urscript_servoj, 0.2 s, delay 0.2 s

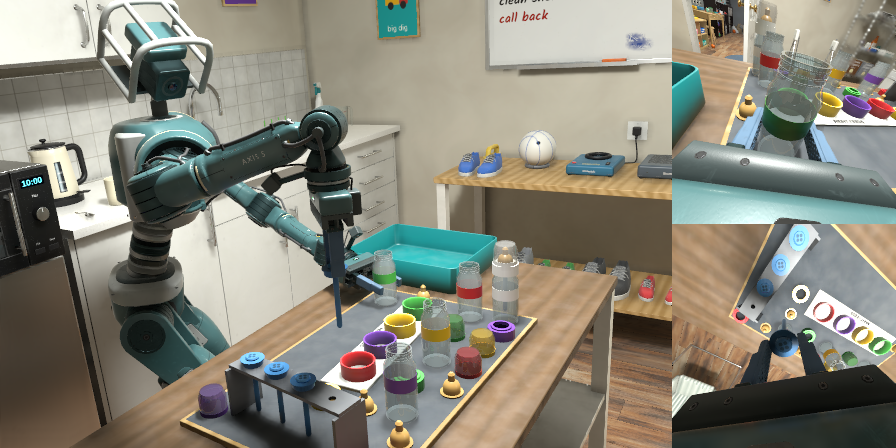R joints 64 101 -47 72 89 -108 -23, 261 -684 1088, 0 -1 -100, 8 100 -1, 37. L joints 46 -7 -82 62 -30 -8 -103, 481 -281 859, 46 -86 -19, -88 -47 1, 53. Torso joints 397. Base. Camera 50 -1553 1421, 23 93 -29, 96 -26 -8
servoj([1.1207, 1.7584, -0.8204, 1.2596, 1.5477, -1.8891, -0.3942]) # right
rq_move(168) # right
servoj([0.7997, -0.1258, -1.4339, 1.0855, -0.5245, -0.1452, -1.7952]) # left
rq_move(131) # left
set_torso([0.397])
set_base([0.000, 0.000, 0.0000])

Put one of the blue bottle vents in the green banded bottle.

servoj([1.1475, 1.6772, -0.8019, 1.5753, 1.6216, -1.9213, -0.2059]) # right
rq_move(175) # right
servoj([0.8001, -0.1254, -1.4347, 1.0859, -0.5235, -0.1460, -1.7946]) # left
rq_move(146) # left
